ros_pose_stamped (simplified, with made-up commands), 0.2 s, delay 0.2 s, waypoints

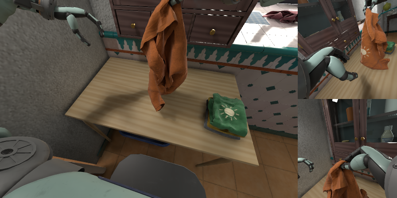R 492 56 1291, 5 84 -54, 97 10 24, 0, tips 14 34 106, 18 44 106, 4 40 106. L 461 315 1189, -9 -44 -89, -84 52 -17, 46, tips 13 -10 104, 18 -69 105, 4 -68 105. Base. Head 15 48. Camera 128 22 1369, 55 17 -81, 26 -97 -3
right_pose: {position: {x: 0.4915, y: 0.0558, z: 1.2906}, orientation: {x: -0.545, y: -0.689, z: -0.390, w: 0.275}}
right_gripper: {position: 0.0000}
right_thumb: {thumb_x: 0.0137, thumb_y: 0.0342, thumb_z: 0.1055}
right_index: {index_x: 0.0183, index_y: 0.0442, index_z: 0.1061}
right_middle: {middle_x: 0.0036, middle_y: 0.0396, middle_z: 0.1057}
left_pose: {position: {x: 0.4606, y: 0.3152, z: 1.1889}, orientation: {x: 0.458, y: -0.858, z: 0.179, w: 0.147}}
left_gripper: {position: 0.0459}
left_thumb: {thumb_x: 0.0133, thumb_y: -0.0101, thumb_z: 0.1042}
left_index: {index_x: 0.0176, index_y: -0.0687, index_z: 0.1048}
left_middle: {middle_x: 0.0037, middle_y: -0.0685, middle_z: 0.1048}
base: {forward: 0.0000, left: 0.0000, turn_left: 0.000}
head: {pan: 0.262, tilt: 0.839}

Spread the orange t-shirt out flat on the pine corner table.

right_pose: {position: {x: 0.4890, y: 0.0545, z: 1.2981}, orientation: {x: -0.555, y: -0.688, z: -0.397, w: 0.246}}
right_thumb: {thumb_x: 0.0173, thumb_y: 0.0695, thumb_z: 0.0859}
right_index: {index_x: 0.0152, index_y: 0.0212, index_z: 0.0941}
right_middle: {middle_x: 0.0045, middle_y: 0.0278, middle_z: 0.0984}
left_pose: {position: {x: 0.4642, y: 0.3196, z: 1.1572}, orientation: {x: 0.514, y: -0.796, z: 0.237, w: 0.213}}
left_gripper: {position: 0.0454}
left_thumb: {thumb_x: 0.0137, thumb_y: -0.0094, thumb_z: 0.1038}
left_index: {index_x: 0.0169, index_y: -0.0693, index_z: 0.1044}
left_middle: {middle_x: 0.0040, middle_y: -0.0687, middle_z: 0.1043}
base: {forward: 0.0000, left: 0.0007, turn_left: 0.000}
